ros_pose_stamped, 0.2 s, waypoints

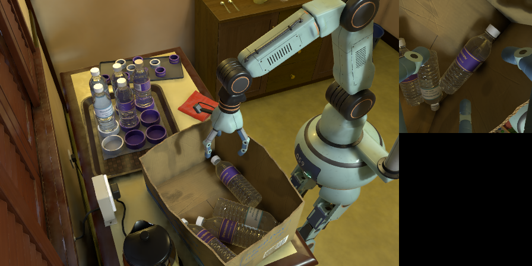R 465 -1 178, 9 3 -100, -96 -26 -10, 99, tips 0 -57 147, 50 29 147, -50 28 147. Base. Camera 835 645 1021, -28 -62 -73, -91 41 0
pose: {position: {x: 0.4652, y: -0.0008, z: 0.1781}, orientation: {x: -0.795, y: 0.605, z: -0.027, w: 0.040}}
gripper: {position: 0.0986}
thumb: {thumb_x: 0.0000, thumb_y: -0.0571, thumb_z: 0.1467}
index: {index_x: 0.0497, index_y: 0.0287, index_z: 0.1467}
middle: {middle_x: -0.0498, middle_y: 0.0285, middle_z: 0.1468}
base: {forward: 0.0000, left: 0.0000, turn_left: 0.000}

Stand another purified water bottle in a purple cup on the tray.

pose: {position: {x: 0.4536, y: 0.0128, z: 0.1391}, orientation: {x: -0.772, y: 0.634, z: 0.034, w: 0.029}}
thumb: {thumb_x: 0.0000, thumb_y: -0.0575, thumb_z: 0.1469}
index: {index_x: 0.0500, index_y: 0.0289, index_z: 0.1467}
middle: {middle_x: -0.0494, middle_y: 0.0288, middle_z: 0.1468}
